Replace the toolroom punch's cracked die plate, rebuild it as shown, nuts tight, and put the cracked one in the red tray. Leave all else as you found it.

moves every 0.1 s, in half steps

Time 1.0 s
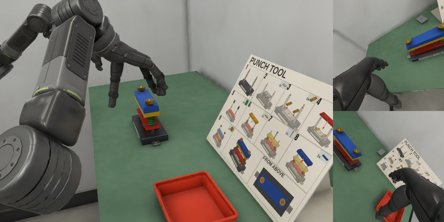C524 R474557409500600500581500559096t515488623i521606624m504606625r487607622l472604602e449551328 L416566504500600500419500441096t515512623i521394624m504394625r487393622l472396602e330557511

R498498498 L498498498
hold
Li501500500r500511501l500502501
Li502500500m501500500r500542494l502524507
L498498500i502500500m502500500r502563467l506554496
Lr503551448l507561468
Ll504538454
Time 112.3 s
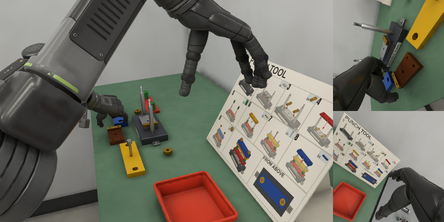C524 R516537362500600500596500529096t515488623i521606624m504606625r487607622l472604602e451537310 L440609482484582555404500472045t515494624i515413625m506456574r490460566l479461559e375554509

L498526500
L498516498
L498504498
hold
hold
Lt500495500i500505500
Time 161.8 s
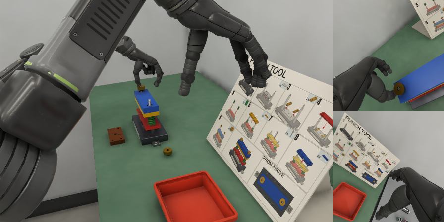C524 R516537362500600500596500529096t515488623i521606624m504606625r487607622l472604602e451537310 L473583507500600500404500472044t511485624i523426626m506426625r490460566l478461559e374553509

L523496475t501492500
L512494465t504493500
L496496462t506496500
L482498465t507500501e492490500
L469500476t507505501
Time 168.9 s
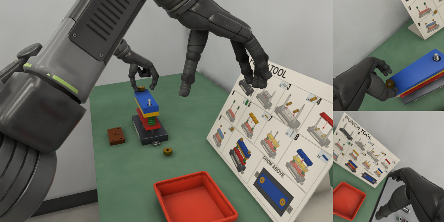C524 R516537361500600500596500529096t515488623i521606624m504606625r487607622l472604602e451537309 L469583500500600500404500472041t518483625i523426626m506426625r490460566l478461559e369553511

L482500497500456500500t497499500
L492498496500418500500t501496500
L500496494500396500500e554460469
L500496496500390500500
L500496498502390502500
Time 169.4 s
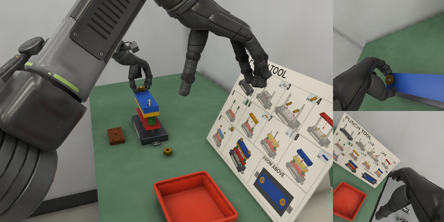C524 R516537362500600500596500529096t515488623i521606624m504606625r487607622l472604602e451537310 L466583500501600499443500418039t515481624i523426626m506426625r490460566l478461559e376547506

L498500500502390502500e587470443
L500500498500390502500e584458429
L498496498500396500500e576454424
L498494498502432500500
hold
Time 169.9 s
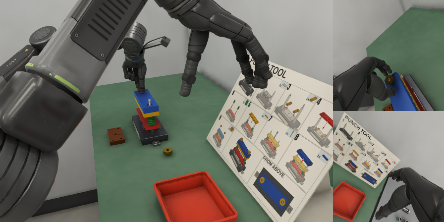C524 R516537362500600500596500529096t515488623i521606624m504606625r487607622l472604602e451537310 L466583500501600500526500403039t515480624i523426626m506426625r490460566l478461559e394538491

hold
hold
hold
hold
hold
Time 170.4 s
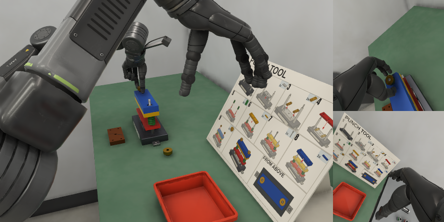C524 R516537362500600500596500529096t515488623i521606624m504606625r487607622l472604602e451537309 L466583500500600500528500404039t515480624i523426626m506426625r490460566l478461559e395538491

hold
L498500500
hold
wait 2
Lt500495500i500507499m500505500
Lt500489500i500513499m500511500
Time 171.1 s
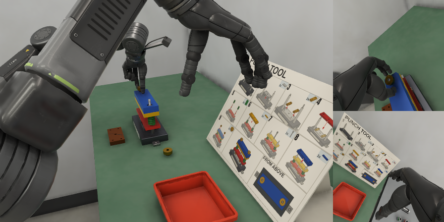C524 R516537362500600500596500529096t515488623i521606624m504606625r487607622l472604602e451537309 L466583500500600500528500404037t515479624i523428626m506427625r490460566l478461559e395538491

L496496498t500489500i500512500m500512500
Lt500491500i500504500m500505500
Lt501497499i499502499
Lt501486496i499507497m500506497r500500498l501500498
L498498498t502477492i498513496m500511495r500500497
L498498498i498513496l501500497
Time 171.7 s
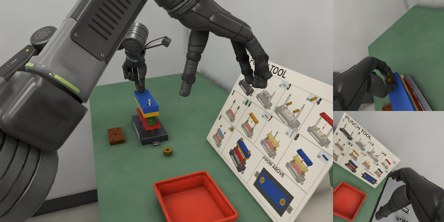C524 R516537362500600500596500529096t515488623i521606624m504606625r487607622l472604602e451537309 L466583500500600500528500404021t515471624i524436625m506435625r490460565l479461558e395538491

Lt502481494i498512497m500510496r500500497
Lr500500497l501500498
Ll500500498
Lr500500497l500500498
L498498498500520500500
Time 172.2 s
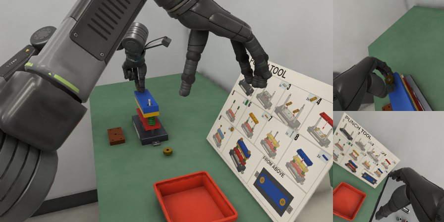C524 R516537362500600500596500529096t515488623i521606624m504606625r487607622l472604602e451537309 L466583500500600500528500404020t515471624i524436626m506436625r490460561l479460554e395538491

L498498498500556500500r500499497l500499498
L498498500500584500500t502480493i498512496m500510496l500499498e438500543
L498498500500592500500t501481494r500499498
L498498498500594500500m500509497r500499498l500499498
L498498498498594500500
